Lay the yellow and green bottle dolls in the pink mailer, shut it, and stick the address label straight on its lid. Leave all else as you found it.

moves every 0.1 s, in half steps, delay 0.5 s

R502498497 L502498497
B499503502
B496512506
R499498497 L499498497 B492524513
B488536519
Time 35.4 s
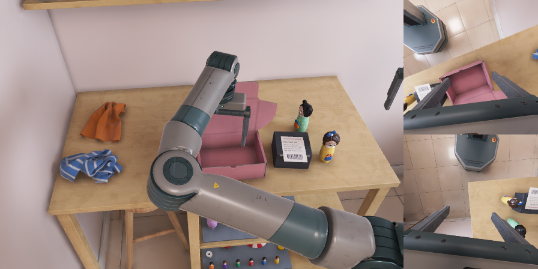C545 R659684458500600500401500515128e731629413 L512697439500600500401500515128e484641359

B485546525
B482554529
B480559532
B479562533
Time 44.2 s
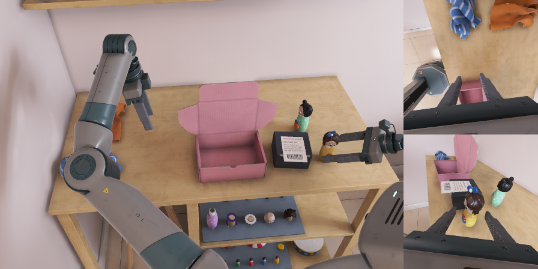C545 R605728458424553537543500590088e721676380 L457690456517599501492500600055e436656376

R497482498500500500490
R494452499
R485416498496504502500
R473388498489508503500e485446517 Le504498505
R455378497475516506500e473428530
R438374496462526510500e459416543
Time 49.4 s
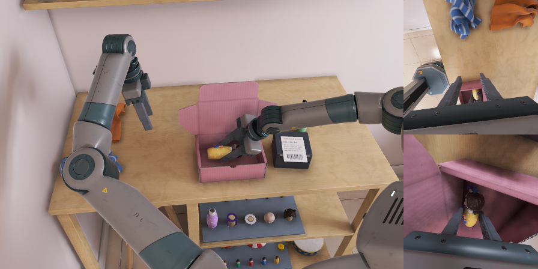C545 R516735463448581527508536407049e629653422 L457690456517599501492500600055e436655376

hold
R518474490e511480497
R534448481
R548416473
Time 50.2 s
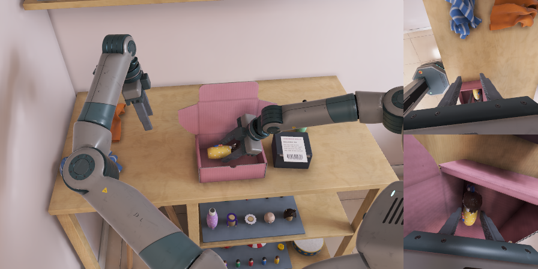C545 R516735463448581527509536407057e629653422 L457691456517599501492500600055e436655376

R586366495490498513500
R598376511486498515500
R605384522484498519500
R613398536483496520500
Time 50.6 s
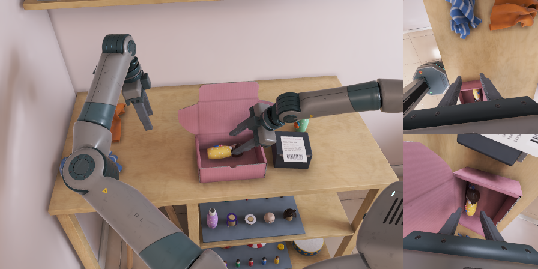C545 R526717458447581526508535407057e639642419 L457690456517599501492500600055e436655376

R619408546483496520500
R625424555482496522500
R629436561482496522500
R629458569481496521500
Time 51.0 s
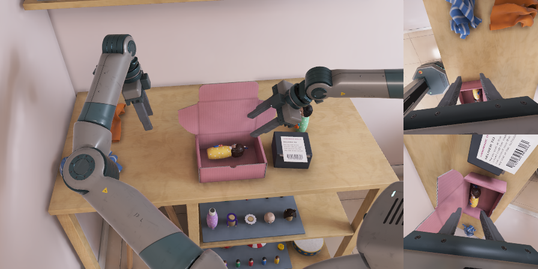C545 R540696457441578522506531405057e657636415 L457690456517599501492500600055e436655376

R630474574481496521500
R627498577481496521500
R624520577481496521500
R613550576482496519500
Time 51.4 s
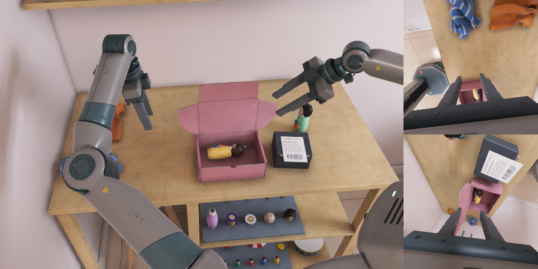C545 R557682464433573515505524403057e675641411 L457690456517599501492500600055e436656376

R605574571483496518500
R586600562486496515500
R571618553488496512500
R553632540490498508500
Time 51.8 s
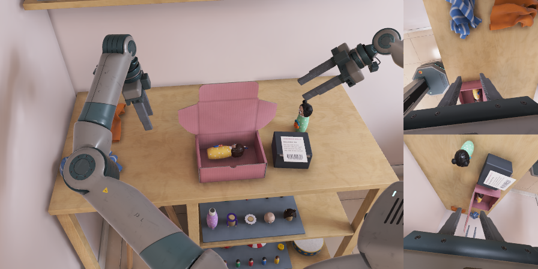C545 R580677477424564504505512401057e684651409 L457690456517599502492500600055e436656376

R539636532
R526632522496500502500
R515618514
R509582505
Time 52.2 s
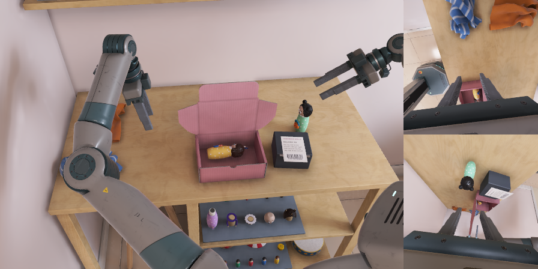C545 R597690489417556496507503400057e683663411 L457690456517599502492500600055e436656376

hold
hold
hold
hold
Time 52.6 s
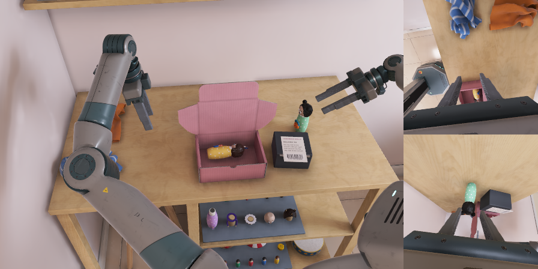C545 R604709494415553493508500400057e678676414 L457690456517599501492500600055e436656376

R501498498
hold
hold
R480510498502500501532
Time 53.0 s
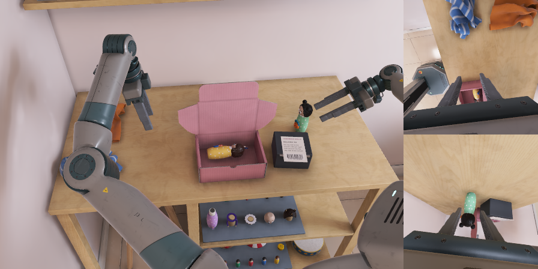C545 R605720495415553493508500400057e676681415 L457690456517599501492500600055e436655376

R460522497
R446532496
R446534496
R450532494
R456526493
R471516494
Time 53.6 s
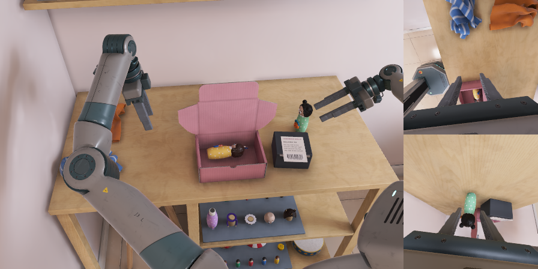C545 R604720495416553493508500400068e676682415 L457690456517599501492500600055e436656376

hold
hold
hold
R500498496
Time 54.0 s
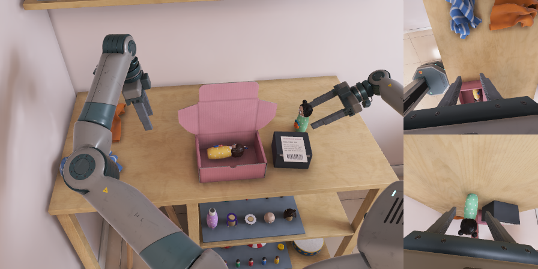C545 R595726495415553493508500400089e672685416 L457690456517599501492500600055e436656376

hold
hold
hold
hold
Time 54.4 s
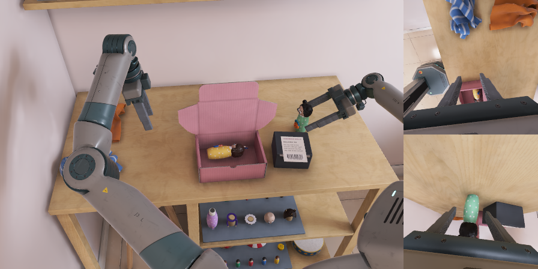C545 R592728495415553493508500400089e670686417 L457690456517599501492500600055e436656376

hold
hold
R500498496
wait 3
R501498498500500500460
R501498498500500500460
R501498498500500500460
R500498496500500500460
R500498496500500500460
R502498497500500500490
R502492497500500500490
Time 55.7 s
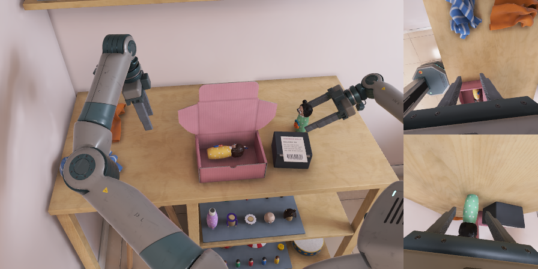C545 R591728495415553493508500400077e671686416 L457690456517599501492500600055e436656376

R499464495500500500490
R493428491
R489390484
R482368475
R472354465e523424497
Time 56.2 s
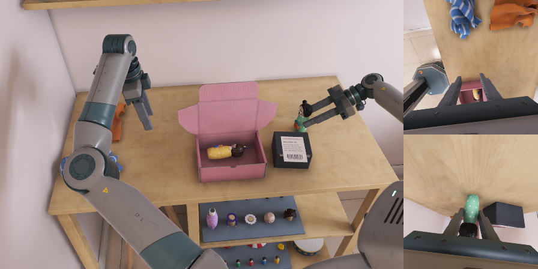C545 R591728495415553493508500400044e671686416 L457690456517599501492500600055e436656376

R461350452e520420493
R450356438502498501500
R441368423507494500500
R429386407522484499500
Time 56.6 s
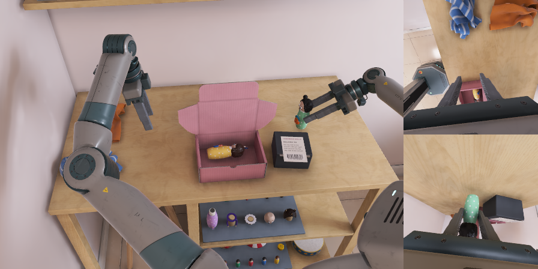C545 R590720494416553493508500400044e673682416 L457690456517599501492500600055e436656376

R422406399539472497500
R418434394560458496500
R418456394575446495500
R422480399585436494500
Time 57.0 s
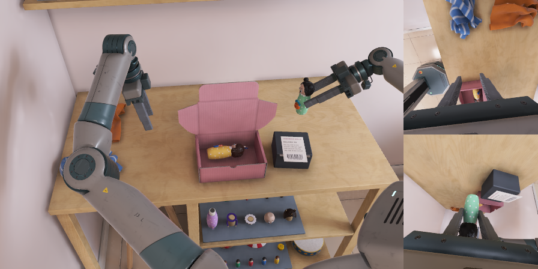C545 R586699489416553494507500400044e678669415 L457690456517599501492500600055e436656376

R427494406587430493500
R431506416586426492500
R433516421583424493500
R436524428582422495500
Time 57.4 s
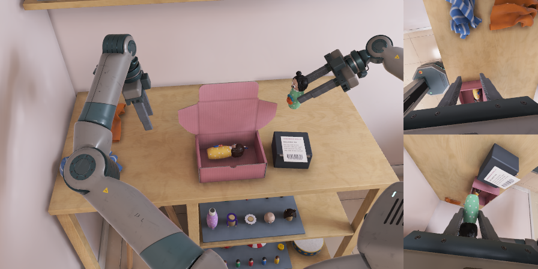C545 R572680473418557493520518404044e680659412 L457690456517599501492500600055e436656376

R436530430580422494500
R440534437579420495500
R439538441577418494500
R441542447576416493500
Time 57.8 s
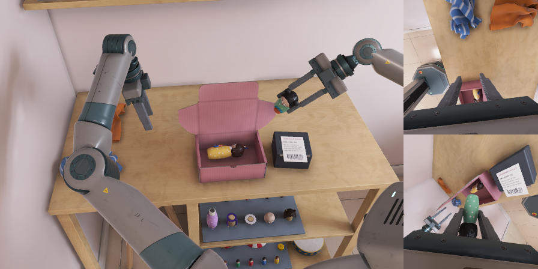C545 R559678457424564493553557437044e677656413 L457690456517599501492500600055e436656376

R440548451573414494500
R441552458571412493500
R440556467569410494500
R439560478566408494500e412518516
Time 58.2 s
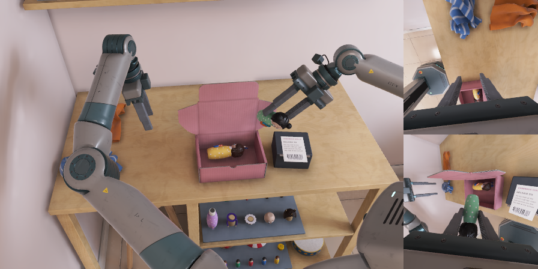C545 R548683446430571491572570497044e669657417 L457690456517599501492500600055e436656376

R437564489563408495500
R435572508559412495500
R434574529551420495500
R439570552537440496500
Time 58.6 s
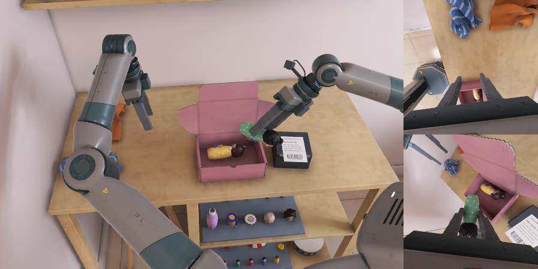C545 R539689439437577491564558551044e658659420 L457690456517599501492500600055e436656376

R449562563524462498500
R466540550
hold
R498504508
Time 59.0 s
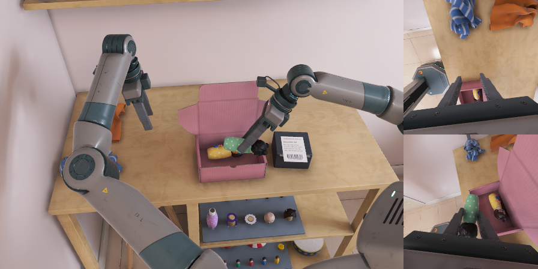C545 R527701437447584490521525595044e643663423 L457690456517599501492500600055e436656376

R503498502502500501500
hold
hold
hold
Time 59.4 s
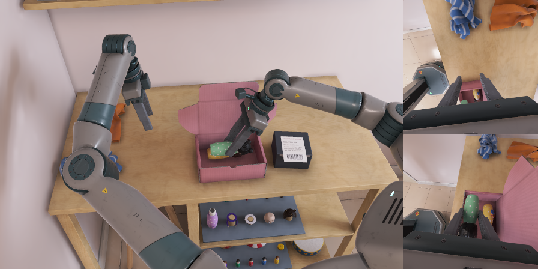C545 R517712446451587490494508599044e629668423 L457691456517599501492500600055e436655376

R501524498
R503550499
R503574499
R503578499500500500500
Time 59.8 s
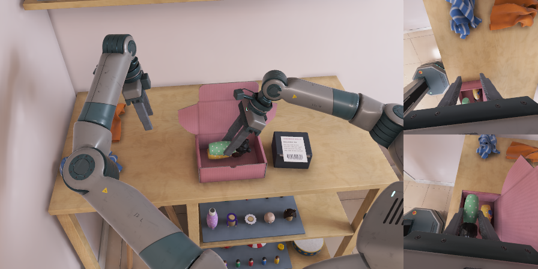C545 R517713447451587491493507600044e629668423 L457690456517599502492500600055e436655376

R504574498
R502566497
R502554497
R501544498
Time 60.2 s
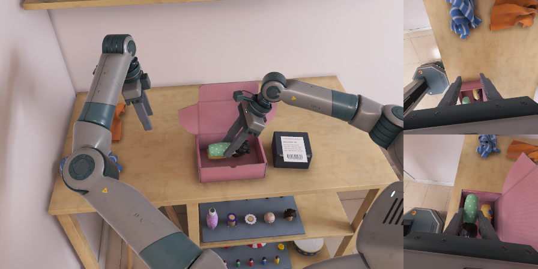C545 R517716447451587491493507600044e629670423 L457690456517599502492500600055e436655376

R503528499
hold
hold
hold
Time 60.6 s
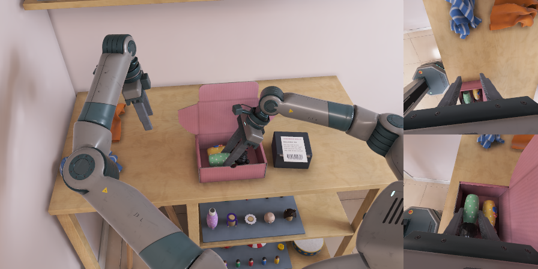C545 R517729447451587490493507600044e629678423 L457690456517599501492500600055e436655376

hold
R501506498501500498510
R501506498501500498508
hold
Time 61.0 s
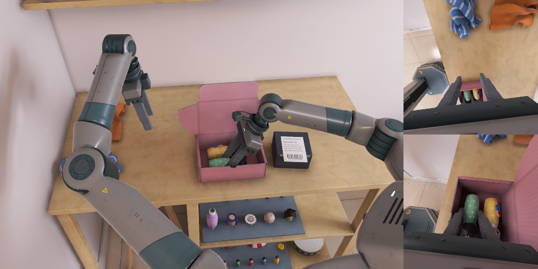C545 R517734447451586491493507600044e630681423 L457690456517599502492500600055e436655376

hold
hold
R504496498
hold
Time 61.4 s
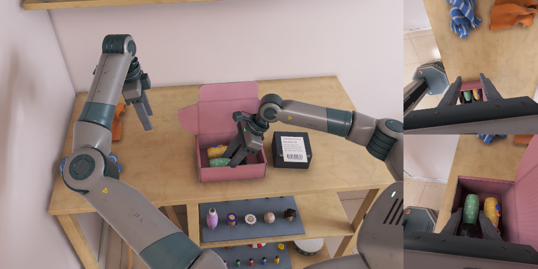C545 R517735447451586491493507600054e630681423 L457690456517599501492500600055e436656376

hold
hold
hold
R516472500 L515492506e514488513
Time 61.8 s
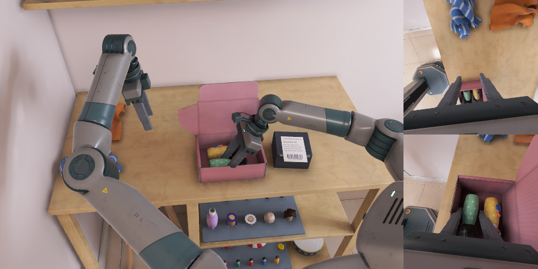C545 R517735447451587491493507600052e629682423 L457690456517599501492500600055e436655376

R530442501 L526486515501500503500e523474520
R541408496498500499500 L532480521500500504500
R547386488499500497500 L533478519499500506500
R545366478500500496500 L531480518499500506500e535474527
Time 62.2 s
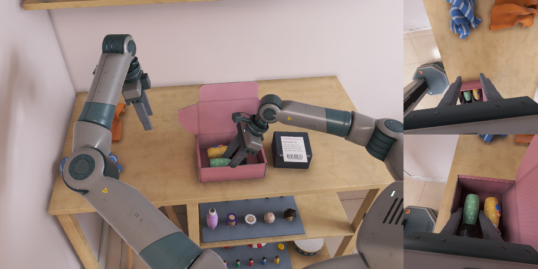C545 R517735447451587491493507600052e630681423 L457690456517599501492500600055e436655376

R543356470502498492500 L530482520e534470525
R548350470503498488500 L532480521501500505500e537468528
R554348476503498483500 L535480523500500507500
R564352489505498480500 L538482522500500507500
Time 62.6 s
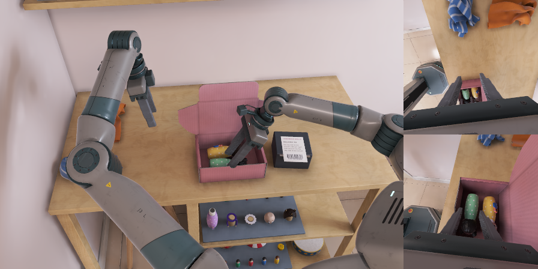C545 R521726448451587491493507600052e633678423 L460689458516599501493500600055e439652378

R576356505505498475500 L540484523500500507500
R588370531507498469500 L538486522
R597388552507500465500 L538488522501500505500
R599420581508498463500 L537490519500500504500
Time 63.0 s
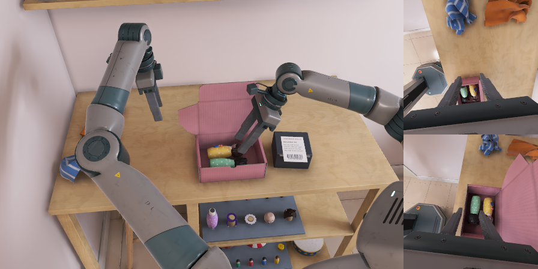C545 R528703443455589492493506600052e637663423 L465686462513599501492500600055e444648381

R594454601508498463500 L536492518500500504500
R581496619508498467500 L533494515500500504500
R562530624507500472500 L531498514
R539558616507500481500 L532500512501500503500
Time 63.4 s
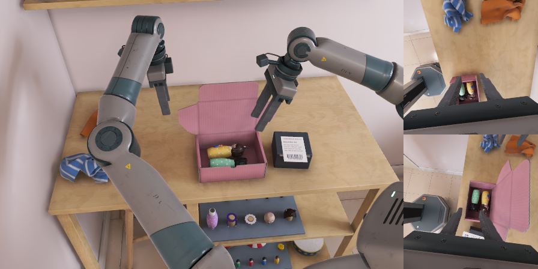C545 R541680445468595494493504600052e638645420 L471684466509600501493500600055e450645386

R521568598505500487500 L534502513501500503500
R511554564 L527500509
hold
R506512510 L508498498
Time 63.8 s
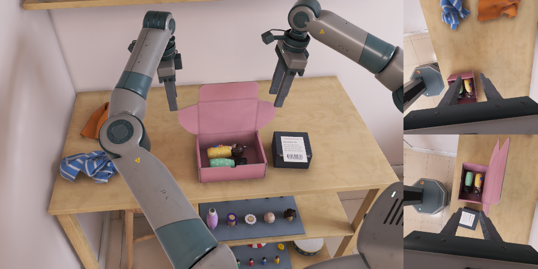C545 R554673459485599497492502600052e631635417 L476683469507600500493500600055e455644389

hold
hold
hold
hold
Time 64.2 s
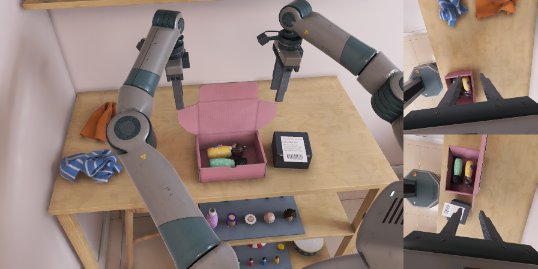C545 R559682476494600498492501600052e619638417 L481684472506600501493500600055e459643392

hold
R502500497 L505496496
hold
hold
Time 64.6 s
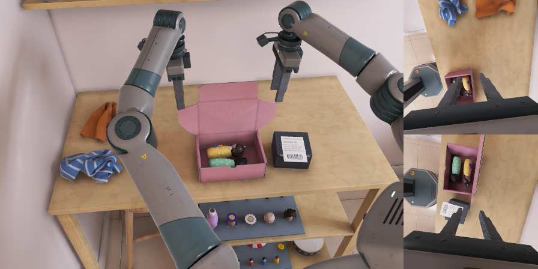C545 R559683477495600499492500600052e618639417 L481683471506600501492500600055e459643392

R504500498
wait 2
R498522496502500492500 L508520498499500509500
R490544497502500485500 L513544498497500517500e514512513
R484564495503500479500 L516564500496500523500
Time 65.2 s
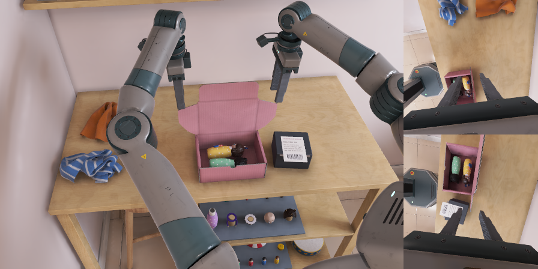C545 R559684477495600499492500600052e618639417 L482683471506600501493500600055e459643392

R483566497502500476500 L516568500498500524500
R490548497 L512548500
hold
hold
L505498496
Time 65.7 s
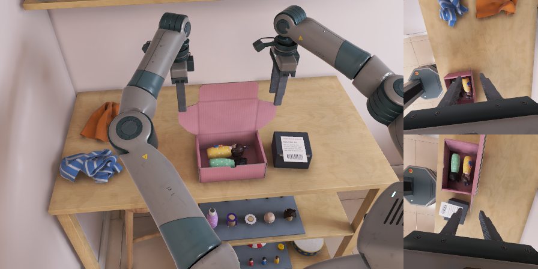C545 R558688477499600500492500600052e616641417 L483687471500600500493500600055e459644392

hold
R502500497
R502500497500500500460 L502498497500500500460
R502498497500500500460 L502498497500500500460
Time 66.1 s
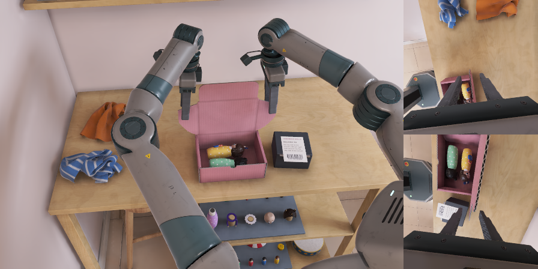C545 R556696478509600500492500600052e609644416 L484695472492600499493500600055e461647394

R503498495500500500460 L502496497500500500460
L502496497500500500483
hold
hold
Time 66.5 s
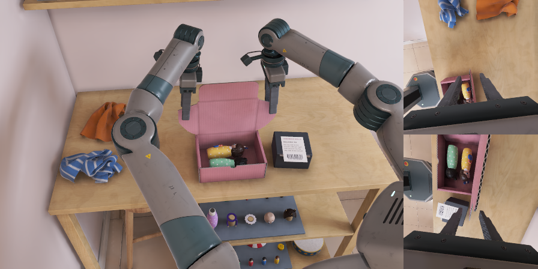C545 R556696477509600501493500600052e609644416 L484695472492600499493500600055e460647394

R502498492500514500500 L504498493500486500500
R501498482500538500500 L507498483500462500500
R500498472500562500500 L510498476499438502500
R499498467500576500500 L513498470499424502500e500488496
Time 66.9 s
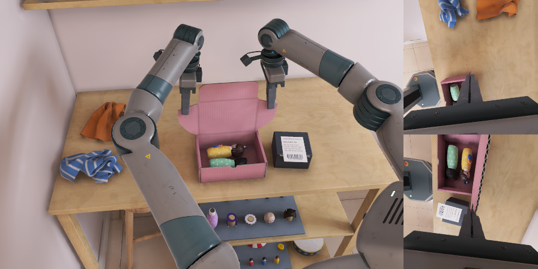C545 R556696477509600501493500600002e609644416 L484695472492600499493500600002e460647394

R494498466500582500500 L517498471499420502500e503478495
R491498467500582500500 L521498473499418502500e504476493
R488498470500582500500 L522498474499418502500
R484498472500582500500 L526498476500418500500
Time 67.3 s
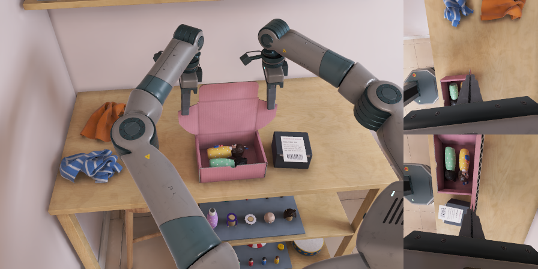C545 R556696476509600500504500600002e609644417 L484695470492600499481500598002e460647394

R481498473500582500500 L528496477498418499500
R477498475500582500500 L530496480498418499500
R475498479500582500500 L532498484498418499500
R474498480500582500500 L533498487500418500500e510496506
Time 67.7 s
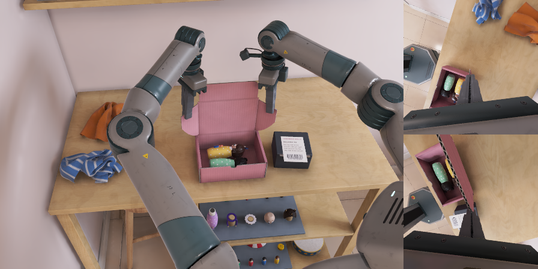C545 R555696471508600496547500588002e611644417 L486695466493600495440500580002e458644392

R473500482503578502500 L532498489503420499500e503494499
R476502481508574502500 L531502486507426500500
R481508477518558506500e543488506 L527506481517442498500
R489514471528540507500 L520514474529462498500
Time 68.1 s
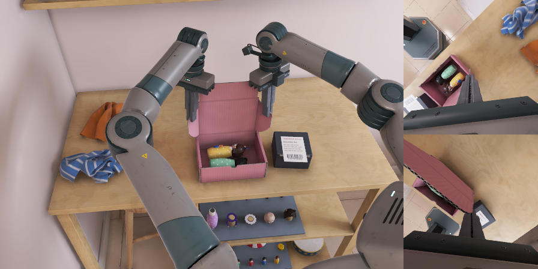C545 R551696468505600493582500557002e611644417 L490695463496600493411500545002e458644391

R498520464538522506500 L513518466537478501500
R501526459547512507500 L510526459546488501500
R505534456553506505500 L507534456552494503500e412536425
R507540453559502507500 L506540455558498504500
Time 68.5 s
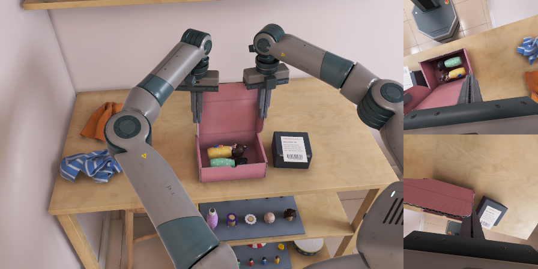C545 R547696465502600494599499517002e611644417 L495696461499600494400499502002e457643390

R508550451566500506500 L506550455566500506500
R508556451570500506500 L506556455570500506500
R506562457572500507500 L505562459571500505500
R507562465569500508500 L505562464569500505500
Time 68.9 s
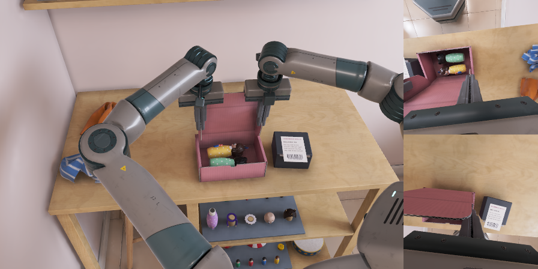C545 R546699460499599517600501503002e624639418 L497699456498599517401500488002e446643381

R505548473554500506500 L505548473554500504500
hold
R502510492 L504510493513500501500
L504500498
